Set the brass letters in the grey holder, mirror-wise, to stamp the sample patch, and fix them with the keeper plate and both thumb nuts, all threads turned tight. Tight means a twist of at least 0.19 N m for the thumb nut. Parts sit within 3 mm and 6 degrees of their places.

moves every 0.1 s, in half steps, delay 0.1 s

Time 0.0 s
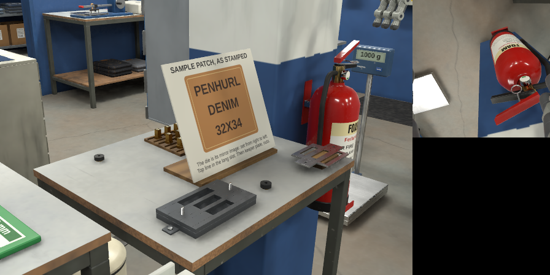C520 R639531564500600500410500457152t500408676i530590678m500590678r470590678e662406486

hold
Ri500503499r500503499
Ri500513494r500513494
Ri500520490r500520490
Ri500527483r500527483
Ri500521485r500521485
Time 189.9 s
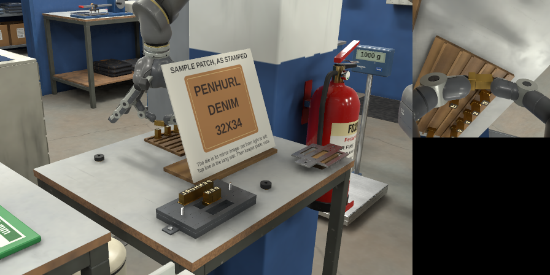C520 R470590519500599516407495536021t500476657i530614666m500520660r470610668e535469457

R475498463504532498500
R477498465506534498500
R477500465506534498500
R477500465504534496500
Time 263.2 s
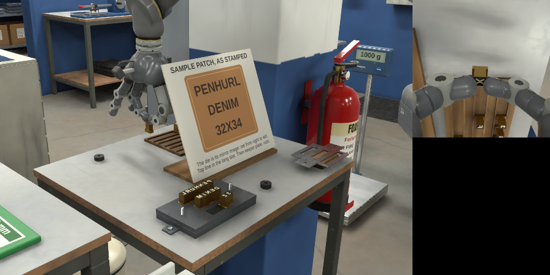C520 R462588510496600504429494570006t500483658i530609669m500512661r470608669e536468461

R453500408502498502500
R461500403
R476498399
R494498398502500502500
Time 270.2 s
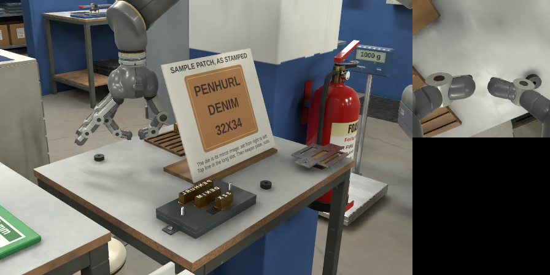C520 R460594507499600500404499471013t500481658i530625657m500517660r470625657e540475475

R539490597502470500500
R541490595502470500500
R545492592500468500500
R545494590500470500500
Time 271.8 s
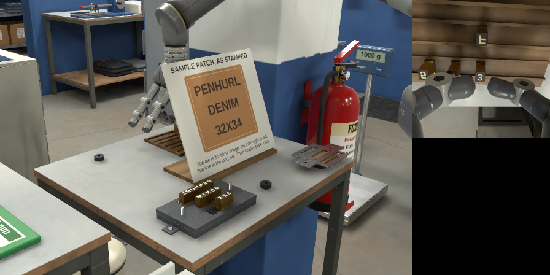C520 R480599548500600500428500430013t500481658i530625657m500517660r470625657e551486495

R500512500
R500510500
hold
hold
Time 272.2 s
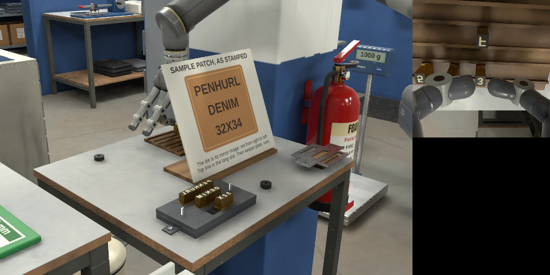C520 R480601549500600500428500430012t500481658i530625657m500517660r470625657e550487495

hold
Rt500504500m500496500
Rt500505500m500495500
Rt500505500
Rt500504500m500495500
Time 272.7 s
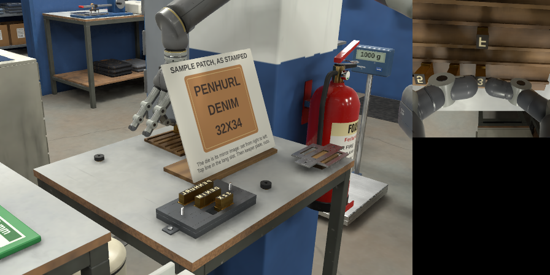C520 R480601549500600500428500430005t500485658i530625657m500513660r470625657e550487495

Rt500499499m500499499
Rt500500498i500496504m500497498r500497503
Ri500493506r500494505
Rt500502499i500493506m500497499
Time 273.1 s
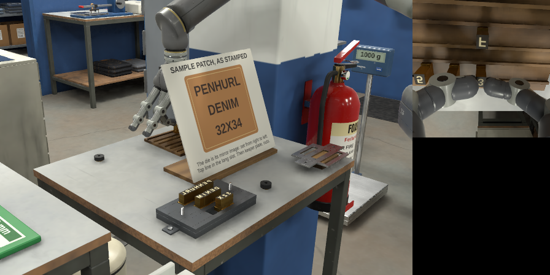C520 R480601549500600500428500430005t500484658i530622660m500513660r470622659e550487495

Ri500495504r500495504
R500498500i500495504r500495504
Ri500495503r500494504
hold
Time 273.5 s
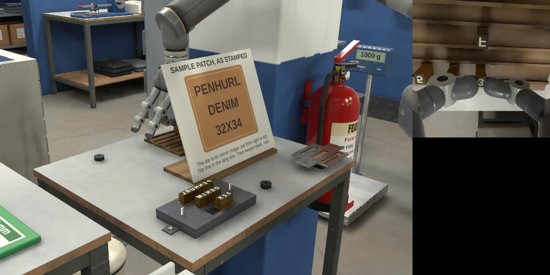C520 R480601549500600500428500430005t500485658i530615665m500513660r470615665e550487495

R502498500i500497502r500497502
R500496500i500498502r500498502
R500494500
R500488500e506494504
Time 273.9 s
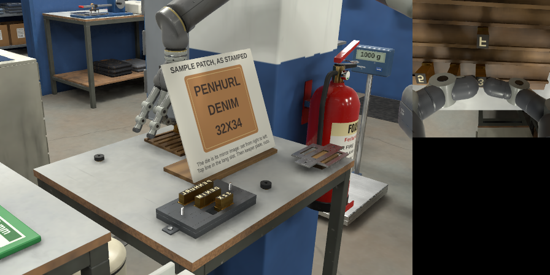C520 R480600549500600500428500430005t500485658i530612667m500513660r470612667e550487495

R500480500r500500499e508490502
R500470500
R500464498i500501499r500500499
R500458498
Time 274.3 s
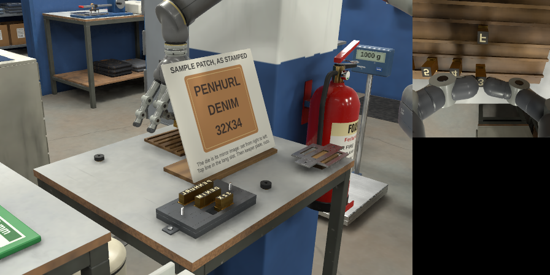C520 R480594549500600500428500430005t500485658i530611668m500513660r470611667e552483495

R500462500
R500476500i500499500r500500501
hold
R500500500
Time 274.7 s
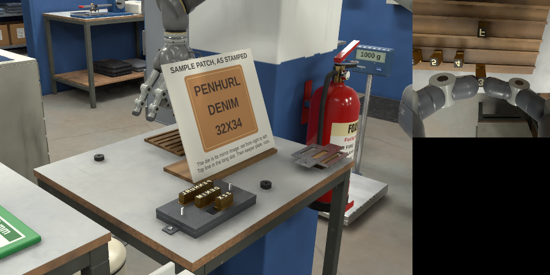C520 R480589548500600500428500430005t500485658i530610668m500513660r470612667e553481494

hold
R498498498
R492486490i500499501m500496498
R479476479
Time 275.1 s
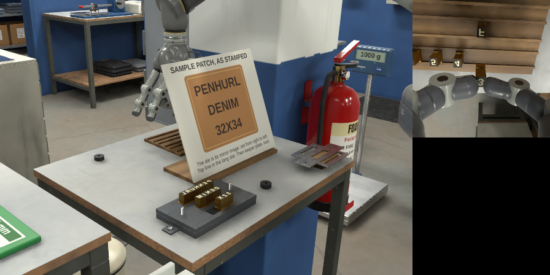C520 R479588548500600500428500430005t500485658i530610668m500513660r470611668e552480494

R463482459502500502500i500498501
R448494442i500498501r500499500
R437502430
R435506424502498502500r500498501
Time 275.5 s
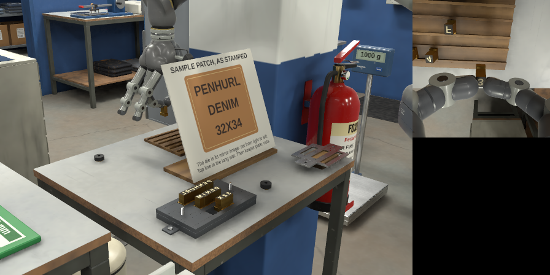C520 R468586536499600501428500430005t500485658i530608669m500512660r470609668e547480488

R435508418502498504500
R439506414
R443506412502498504500
R447506410
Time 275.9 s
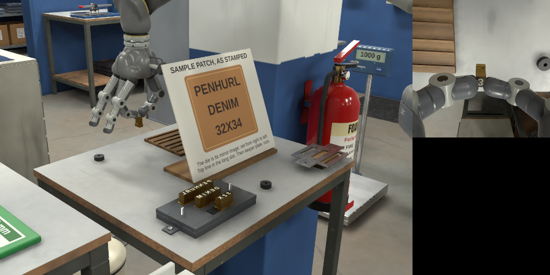C520 R454588517497600502429499429005t500485658i530608669m500512660r470608669e540480479

R459502403
R468502401500498504500
R482500399
R498498396500500504500
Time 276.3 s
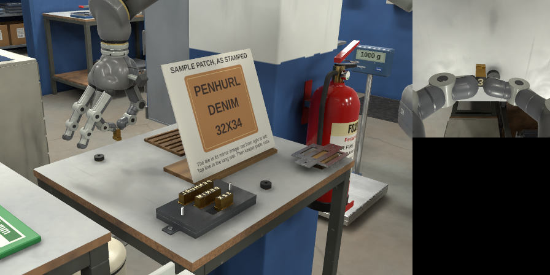C520 R447589495495600503430498429005t500485658i530608669m500512660r470608669e536476469

R512498395502498504500
R526498399e515452463
R541498404500500502500
R551498410500500502500
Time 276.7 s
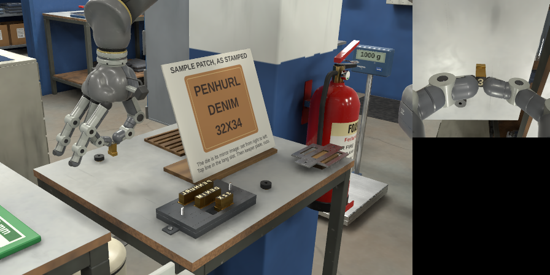C520 R452588473492600504430498428005t500485658i530608669m500512660r470608669e539465460

R561494416500498502500
R569494421500498502500
R578492429
R584492435500498500500
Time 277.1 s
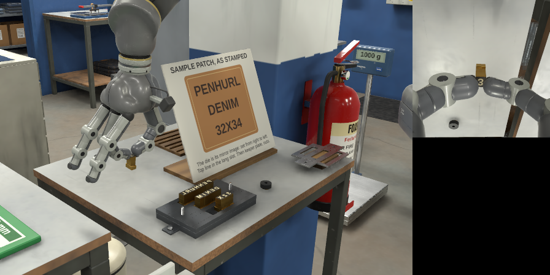C520 R467587455490599505431497428005t500485658i530608669m500512660r470608669e547452452

R588490443502498502500
R590490449
R592492453500500500500
R593498457500498500500
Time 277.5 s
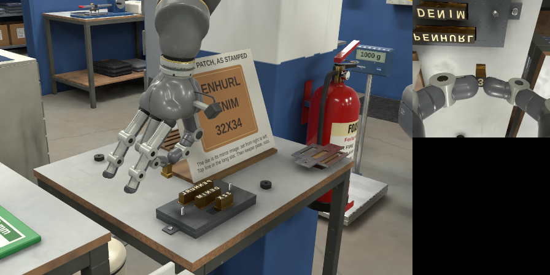C520 R487585443488599506432496427005t500485658i530608669m500512660r470608669e558441443

R587508463502498502500
R575518471
R551534482
R530546493
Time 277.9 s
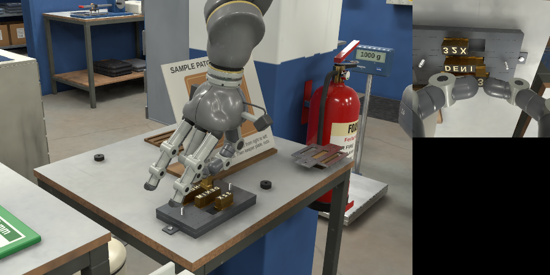C520 R503589436486599507432496427005t500485658i530608669m500512660r470608669e563437437

R514546500
R504534500
R502516500
hold
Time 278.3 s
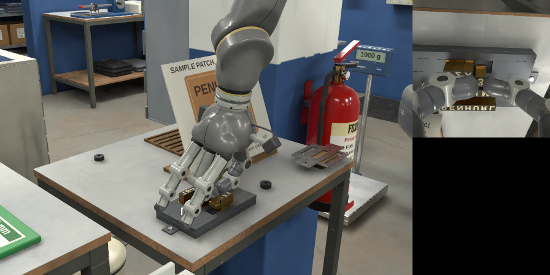C520 R505597436487599507432496427005t500485658i530608669m500512660r470608669e558440436

R502500502
hold
hold
R500502500502500498500
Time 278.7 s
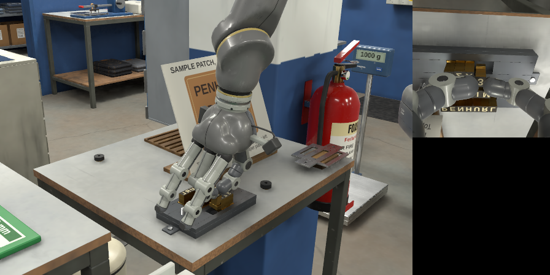C520 R505597436487599507432496427005t500485658i530608669m500512660r470608669e558440436

R500506500506500496500
R500506500
R498504500
R500502500
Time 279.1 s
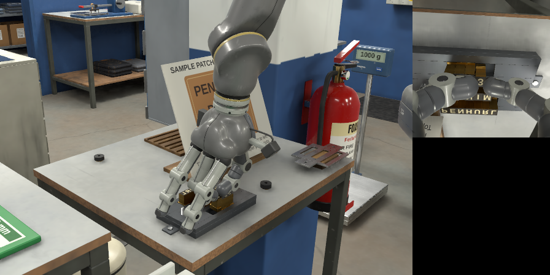C520 R505598436489599509432500427005t500485658i530608669m500512660r470608669e556441434

R502502498
R502504498498500496500
R500504504494500492500
R496504508490500490500
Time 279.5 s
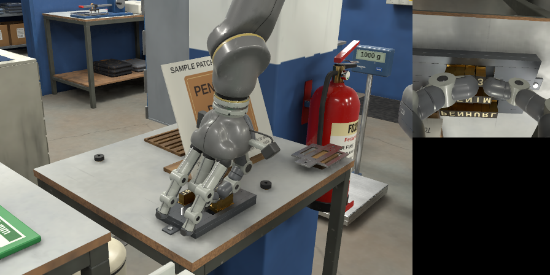C520 R505599436492599507432500427005t500485658i530608669m500512660r470608669e555442437

R496504506488500488500
R498502504492500492500
R500502502
hold
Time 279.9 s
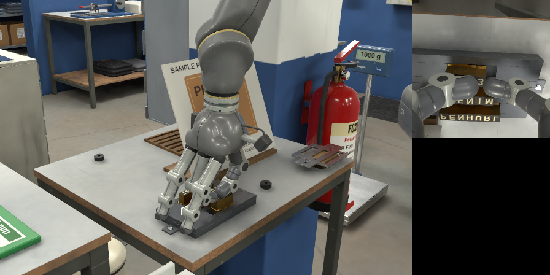C520 R505600437497600502432499427005t500485658i530608669m500513660r470608669e554444444

hold
Rm500497498
Rt500501500m500499499
Rt500499500m500501500
Rt500497500m500502500
Rt500496500m500504500
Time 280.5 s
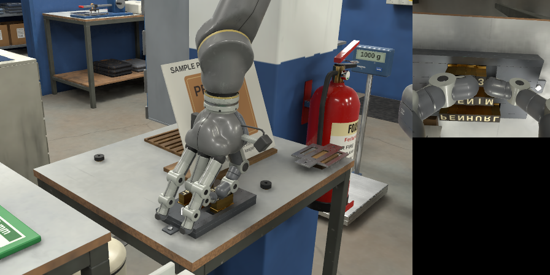C520 R505600437497600502432499427006t500484658i530608669m500513660r470608669e554444444

Rm500503500
Rt500497501
Rt500497501
hold
R500498500
R498492500t500498501
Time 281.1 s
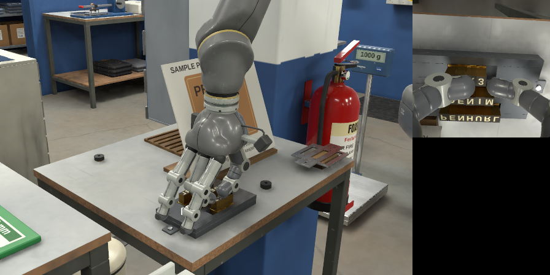C520 R505599437497600502432499427013t500480658i530608669m500516660r470608669e554444444

R494476502t500499500i500503498r500503498
R484464507t500501500i500509494r500509494
R459470515i500511492r500512491
R431482526i500510493r500511492
